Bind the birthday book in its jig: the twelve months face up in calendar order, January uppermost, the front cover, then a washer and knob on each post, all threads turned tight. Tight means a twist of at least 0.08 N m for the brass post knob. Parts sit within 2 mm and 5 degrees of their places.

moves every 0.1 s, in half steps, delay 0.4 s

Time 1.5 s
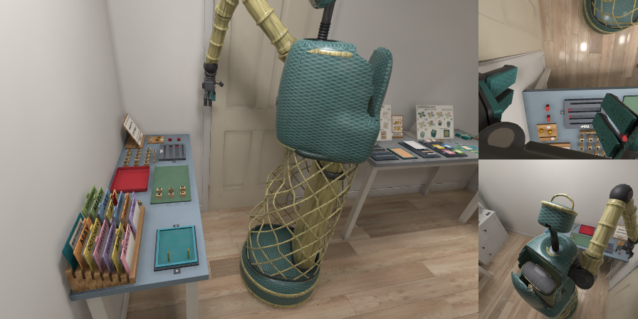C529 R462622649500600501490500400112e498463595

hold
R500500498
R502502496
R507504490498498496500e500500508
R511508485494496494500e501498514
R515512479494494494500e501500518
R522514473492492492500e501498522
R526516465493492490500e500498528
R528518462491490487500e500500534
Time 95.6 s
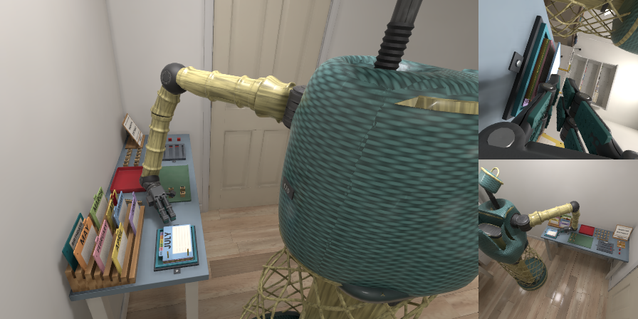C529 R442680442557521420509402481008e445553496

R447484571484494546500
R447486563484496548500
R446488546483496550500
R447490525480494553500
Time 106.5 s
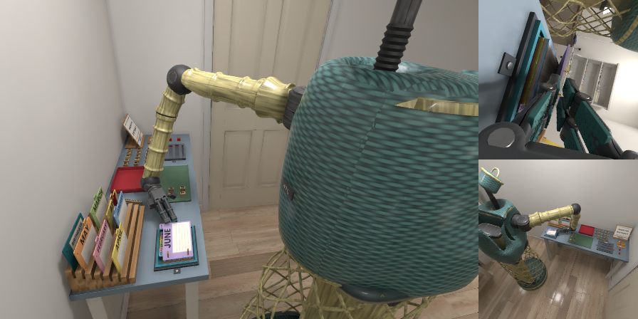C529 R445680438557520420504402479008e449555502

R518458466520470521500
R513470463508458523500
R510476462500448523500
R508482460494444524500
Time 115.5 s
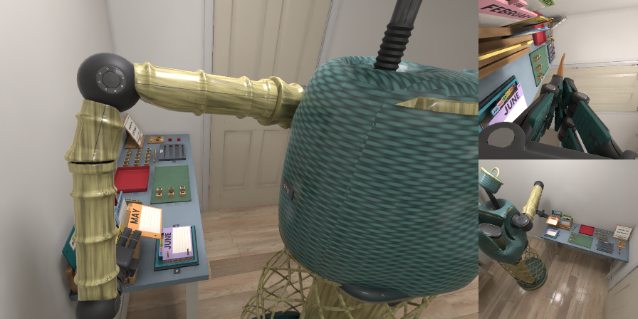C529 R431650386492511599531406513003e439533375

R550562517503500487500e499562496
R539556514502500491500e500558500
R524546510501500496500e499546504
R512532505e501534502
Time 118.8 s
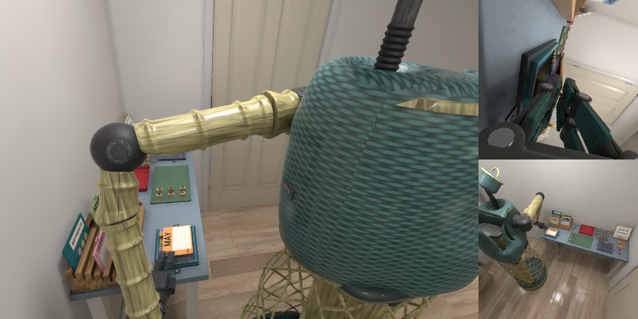C529 R452684395495507600498400507007e439566373

R502500491
R501498483
R499496467499500504500e506500490
R495490454498500515500
R483480447493502535500
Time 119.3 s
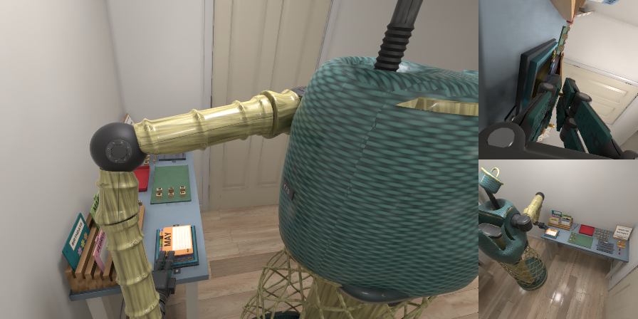C529 R452684395495507600498400507007e439566373

R472470445490502553500
R466466445487502564500e518448462
R462466444486502570500e519452464
R453466451486502570500e508466483
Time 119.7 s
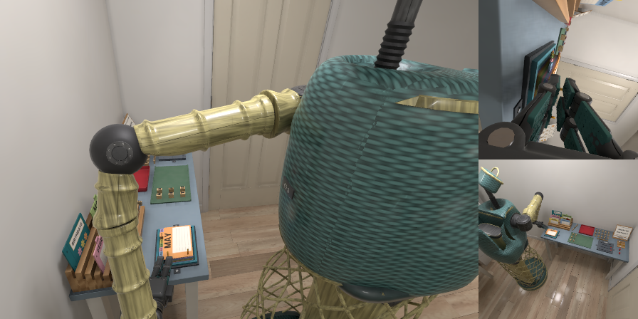C529 R451683387494508600507401508008e441566370

R446470461486502570500e498476501
R432472473486504570500e503472495
R429480483488504570500e510476485
R427482485488502568500e500488500
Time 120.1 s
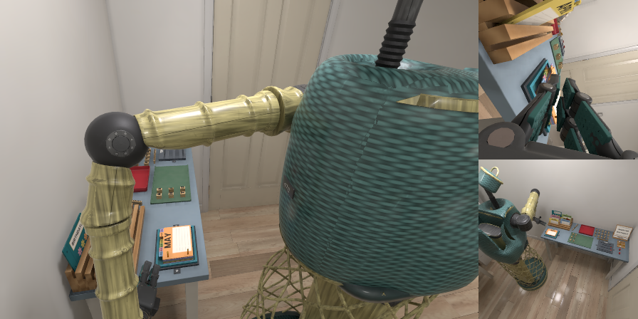C529 R443676375490514599553417517008e445556362

R430482486489500563500e489494520
R449490496492500546500
R466494499495500528500
R485496498497500513500
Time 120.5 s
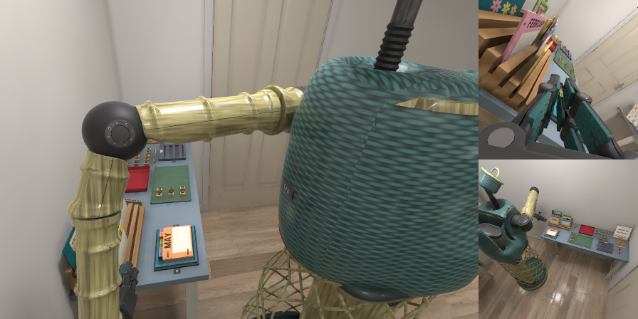C529 R428670369485517597588458521008e446550360

R498498499499500504500
R501500502
hold
R501500502
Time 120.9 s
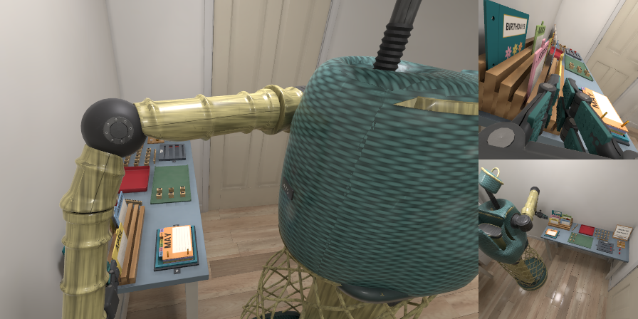C529 R418668368480517597597488522008e445549362

R500502508
R498504515
R494506524
R493506527
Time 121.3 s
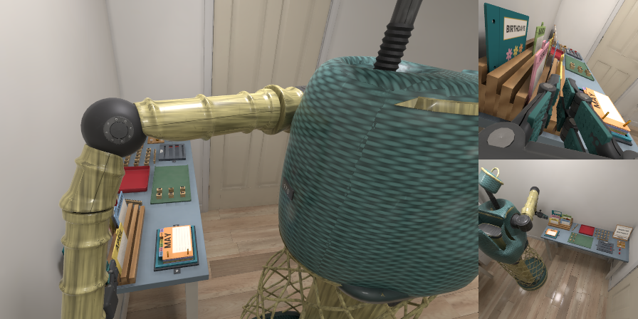C529 R418668368480517597597488522008e445549362

R494504524e490500517
R498502521
R499502517
R499502511
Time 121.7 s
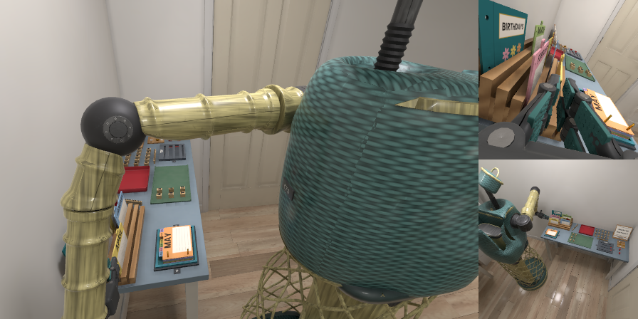C529 R417669372480517597597488522008e444549363

hold
R501500502
R500498500500500500492
hold
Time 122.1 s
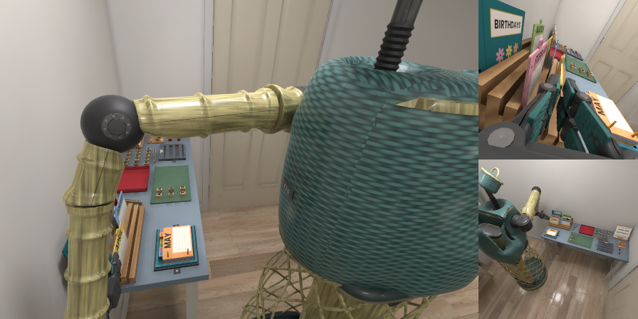C529 R417669376480517597597488522008e442549366

R500500500
hold
hold
hold
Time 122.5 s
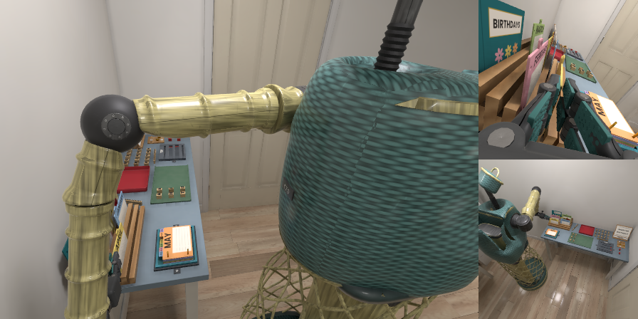C529 R416669376480517597597488522004e442549366

R499488498
R498470499
R495442497e500446508
R493420498e501428512
R489408497e504420513
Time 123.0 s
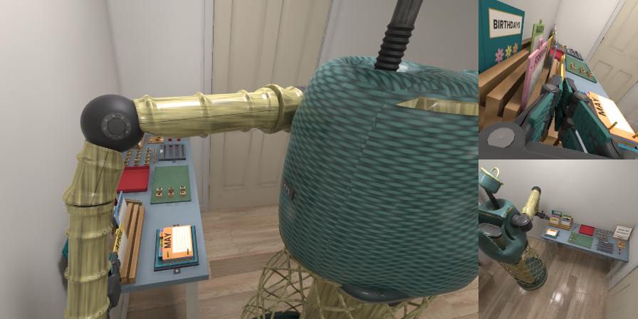C529 R416669376480517597597489522003e442549366

R489404497e508420512
R491406496e510422514
R494412500503500495500e512426513
R503436503504500484500e507448517
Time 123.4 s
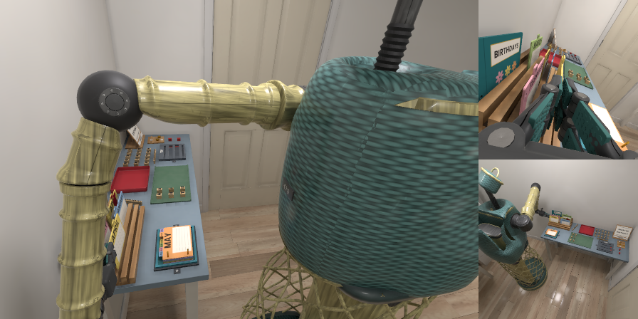C529 R415655376480517596597488523003e443538367

R513466509506500471500e499474519
R525500516510498454500e489504520
R535526519512498440500e481526522
R541540522515498436500e477540523
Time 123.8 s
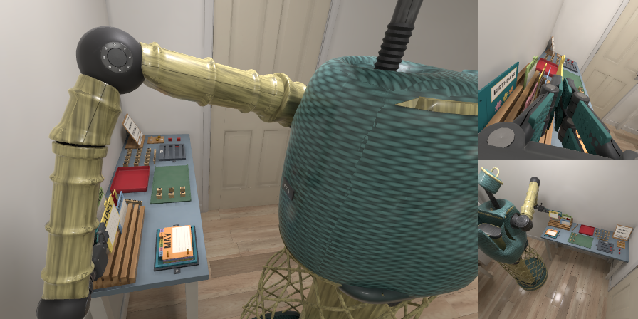C529 R413636376480517596596485523003e445520371

R544544523515496434500e477548521
R544544523512496432500e490538501
R544542523513498434500e500534484
R546542523513498434500
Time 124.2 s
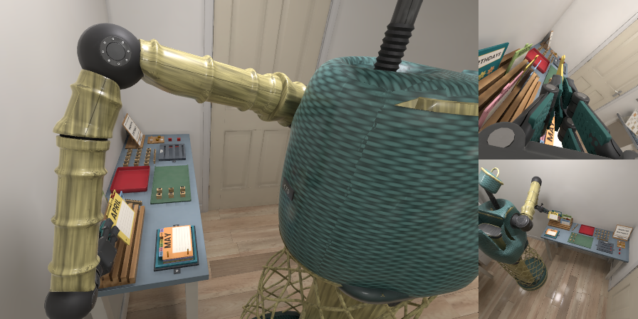C529 R420637379485517598584449521003e443519375

R543544521512498439500
R544550525510500447500
R546552523509500458500e487560512
R549556520506500469500e489562511
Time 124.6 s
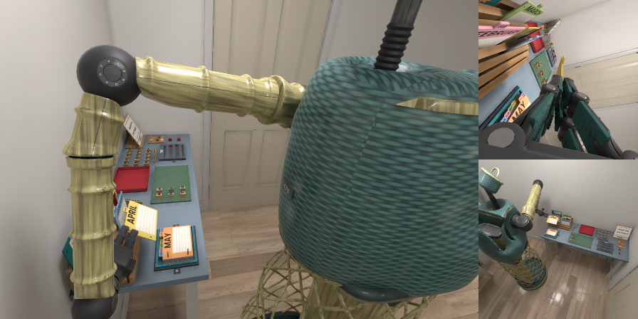C529 R429647384490512599547413515003e440528376

R551560519503500481500e494564502
R552562521502500485500e498564499
R549562520503500487500
R538556516502500491500
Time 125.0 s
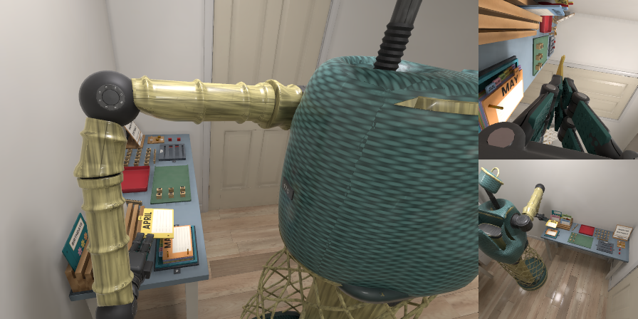C529 R439658389494508599512401509003e437540378

R525548509501500496500e502548499
R514534504e500538506
R505520503499500498500e501520502
R500510500
